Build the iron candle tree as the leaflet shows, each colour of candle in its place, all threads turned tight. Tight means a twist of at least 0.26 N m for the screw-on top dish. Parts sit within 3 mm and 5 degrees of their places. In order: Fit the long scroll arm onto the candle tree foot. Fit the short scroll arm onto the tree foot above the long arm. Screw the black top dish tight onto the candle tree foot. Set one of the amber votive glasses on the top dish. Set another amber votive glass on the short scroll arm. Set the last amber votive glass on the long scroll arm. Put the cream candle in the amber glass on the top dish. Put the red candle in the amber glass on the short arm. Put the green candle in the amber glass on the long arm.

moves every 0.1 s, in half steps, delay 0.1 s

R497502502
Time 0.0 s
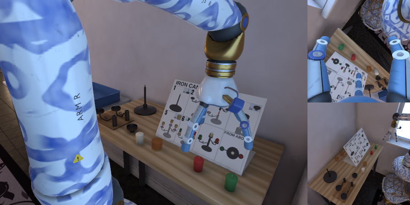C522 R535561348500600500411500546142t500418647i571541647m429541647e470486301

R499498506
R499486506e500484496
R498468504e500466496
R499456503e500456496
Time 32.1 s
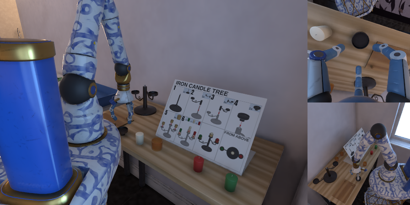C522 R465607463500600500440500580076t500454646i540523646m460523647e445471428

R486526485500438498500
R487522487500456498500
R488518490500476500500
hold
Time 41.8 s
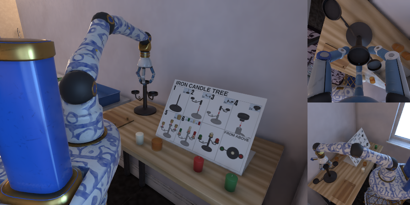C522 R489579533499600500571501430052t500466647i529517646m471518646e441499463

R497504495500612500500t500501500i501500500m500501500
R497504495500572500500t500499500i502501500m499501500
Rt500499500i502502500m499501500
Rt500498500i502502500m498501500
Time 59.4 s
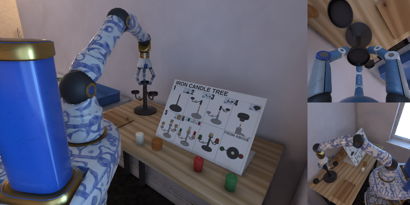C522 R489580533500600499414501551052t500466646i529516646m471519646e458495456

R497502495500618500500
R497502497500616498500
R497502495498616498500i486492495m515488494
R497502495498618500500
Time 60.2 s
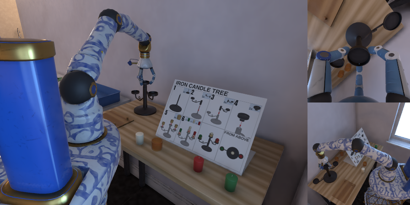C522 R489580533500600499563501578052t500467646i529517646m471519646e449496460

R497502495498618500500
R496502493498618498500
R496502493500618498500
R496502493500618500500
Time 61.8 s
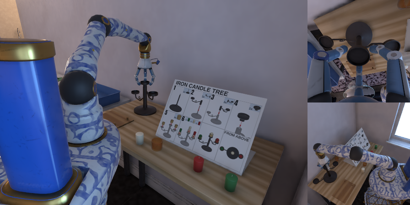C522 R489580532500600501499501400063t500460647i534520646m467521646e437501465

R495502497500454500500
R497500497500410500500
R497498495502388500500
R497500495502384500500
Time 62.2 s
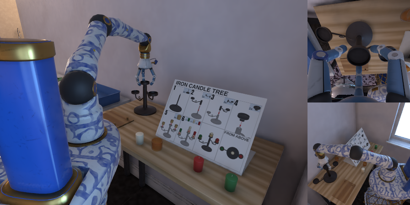C522 R489580533499600500532500405065t500459647i535521646m465521646e439500464

R497500497502384498500
R495500497500384500500
R495502497500384500500
R497502497502384500500
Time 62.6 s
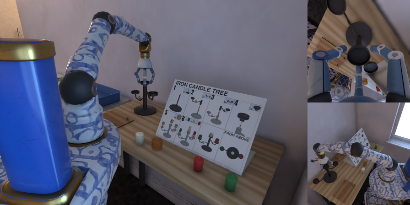C522 R489580532499600500592500462066t500459647i535521646m465521646e443498462

R497500497502382500500
R497500495500382500500
R497500497500384500500
R495500497500386500500
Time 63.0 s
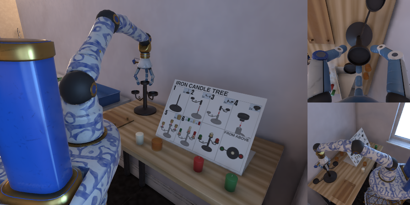C522 R489580532500600499589501545066t500459647i535521646m465521646e447497461

R495500497500384500500
R495502497500384500500
R497502497502384500500
R497500495502384500500
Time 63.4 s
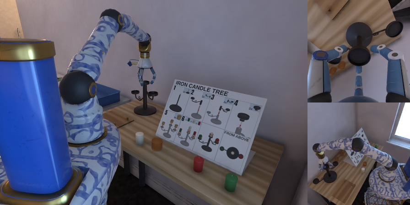C522 R489580533500600499525501597066t500459647i535521646m465521646e452496459

R497500495500384500500
R495502497500384500500e535528511
R495502497500384500500
R495500495500382500500
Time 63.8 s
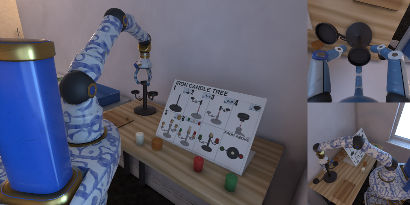C522 R489580533500600499444501583066t500459647i535521646m465521646e456495457

R497500495500384500500
R497502497502384500500
R495502497502384500500
R497500497502384500500t500503500i498499500m502498500
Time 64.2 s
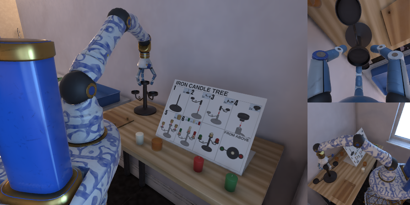C522 R489580533500600500401500511066t500459647i535521646m465521646e460495456

R497500495500384500500t500505500i496498500m504497500
R497502495500392500500t500505500
R495502497502432500500t500505500i496498500m504498500
R495500497502474500500t500505500i496497500m501500500
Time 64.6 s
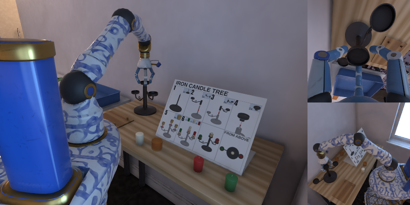C522 R489580532500600500425500434058t500463647i532519646m468518646e465496454

Rt500499500m499500500
Ri496497500
Rt500504499i498499500m503498500
R495502497500504500500t500510498i492495498m510495498
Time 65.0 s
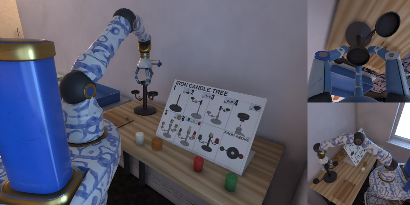C522 R489580532500600501433501426056t500463647i529517647m467518646e465495453

R495502497500524500500t500516496i484491494m518490495
R495502497500550500500t500520493i478487490m522487491
R495502497500582500500i478488490
R495502497498606500500
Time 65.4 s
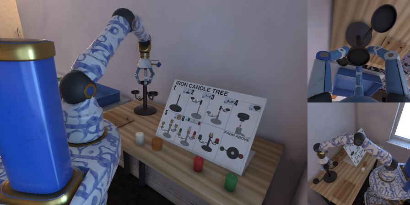C522 R489580532500600501416501445051t500466646i528516646m471518646e464495454

R495502497498620500500t500518494m520486491
R495502497500624498500
R495502497500622498500
R497502497500622500500
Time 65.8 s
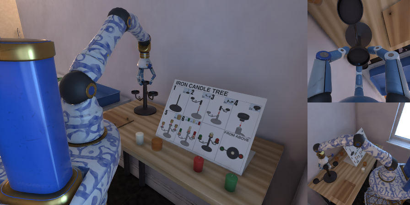C522 R489580533501600500404501528051t500466646i528516646m471518646e460495455

R497502497500624500500
R497502497498622500500
R497504497498622500500
R497504495500622500500
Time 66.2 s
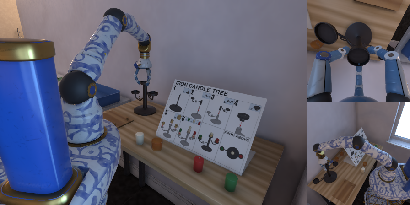C522 R489580533500600499462501593051t500466646i528516646m471518646e455495457

R497504495500622498500i478490491m520485491
R499504494498622500500
R499504494498622500500
R499504494500622500500
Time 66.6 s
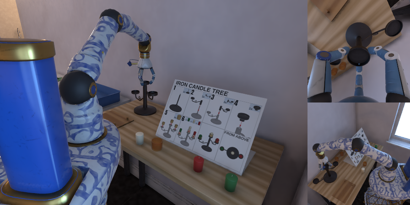C522 R489580533500600499549501587051t500467646i528517646m471518646e451496459

R498504492500624498500e497532525
R496504493498622500500e497534525
R496504493498622500500
R496504493500622500500
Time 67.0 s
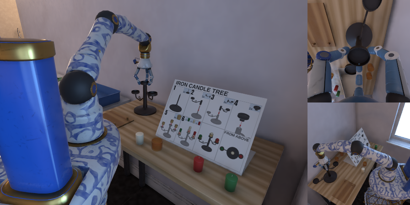C522 R489580533499600500599501516051t500467646i528517646m471519646e446497461

R496504493500622498500
R496504493498622498500
R496504493498612500500
R494504493500600500500
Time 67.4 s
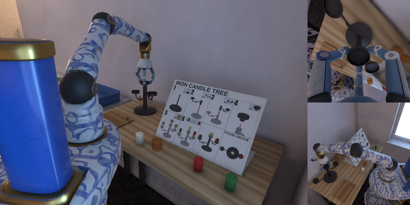C522 R489580533500600500575500434051t500466646i529516646m471519646e441499463

R494504493500580500500i476491490m519483491
R495504495498564500500i476492491m518483491
R497504495498550500500
R495504495498540500500i475494491m517481491
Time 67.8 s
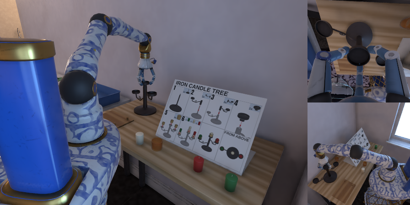C522 R489580533500600501530501405051t500466646i530515646m472520646e439500464

R497504495500530500500
R497504495500522500500
R497504495500516500500i474496491m516480491
R497504495498516500500
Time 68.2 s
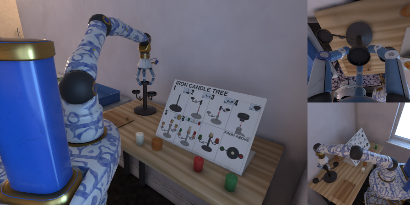C522 R489580533500600501512501401051t500467646i531514646m472519646e437500465

R497502495500498500500t501517494i473498491m515481492
hold
hold
Rt501517494i472496490m517482492
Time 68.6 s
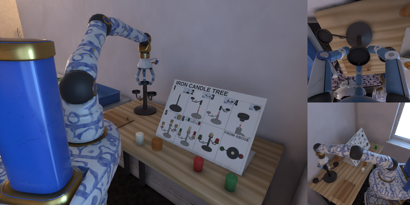C522 R489580533500600501514501401051t500466646i530515646m471518646e437500465

R497502495500504500500
R495502495500502500500
R495502495500492500500
R495502495500482500500t501517494i473498490
R495502495500480500500t501517494i472496490m518482491
R495502495500480500500
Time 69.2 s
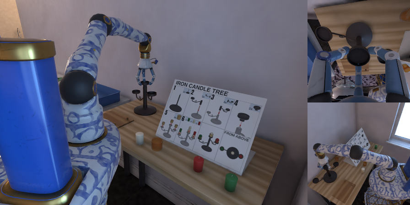C522 R489580533500600501522501403051t500467646i528517646m469516646e438500464

R494502493500482500500t501517494i476494491m521485491
R492502493500486500500t501517494m523487491
R492502493500490500500t501517494i479492492m524489491
R492502493500494500500
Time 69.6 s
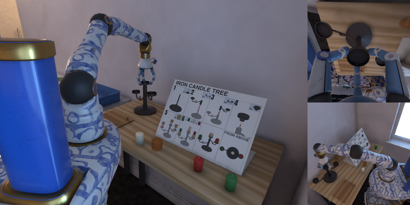C522 R489580533500600501533501406051t500467646i525519646m466514646e439500464

R492502493500494500500t501517494i480490492m525491491
R492502493500494500500
R492502493500494500500
R492502493500494500500t501517494i481489492m526491491
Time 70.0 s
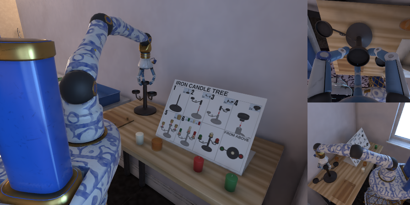C522 R489580533500600501536501407051t500467646i525519646m467515646e439500464

R492502493500494500500
R492502493500494500500
R492502493500494500500i481487492m526492491
hold
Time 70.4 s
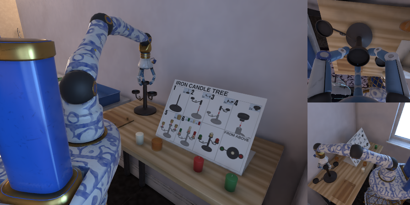C522 R489580533500600501538501408051t500467646i525519646m467515646e439499464

Rm527492491
hold
Ri481486491m527493490
hold
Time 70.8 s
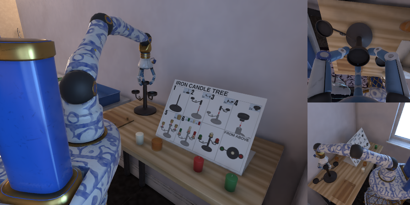C522 R489580533500600501539501408051t500467646i526519646m468516646e439499464

R492502493498494500500
hold
R492502493500492500500
Ri481485491m527493490
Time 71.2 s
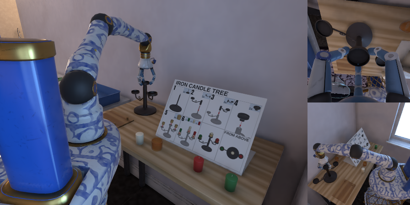C522 R489580533499600501540501408051t500467646i526518646m468516646e439500464

R492502493500492500500
hold
Ri482485491m527494490
R492502493500494498500
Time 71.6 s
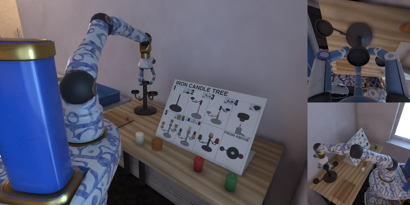C522 R489580533499600501542501409051t500467646i526518646m468516646e439499464

Rt500513496i485488494m521493493
R492500493500492500500t500505499i494495498m509498498
Rt500499500i499500500m499500500
Rt500499500i500501500m499501500
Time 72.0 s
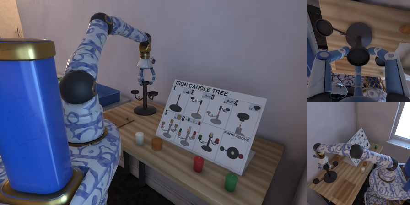C522 R489580533500600501544501410052t500466646i527518646m468516646e439499464

R495500495t500499500i500501500m498501500
Rt500499500i501501500m498501500
Rt500496499i504502499m495503500
Rt500494500i508502500m496503501
